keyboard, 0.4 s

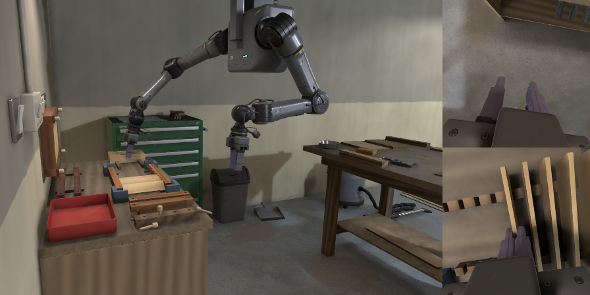R -504 410 1788, -22 97 -10, -41 0 91, 5. L 62 332 1272, -8 99 -7, -39 4 92, 35. Base. Camera 458, 0 20 98, 100 -2 0

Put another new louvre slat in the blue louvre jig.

R> d1 r32 s2 x5
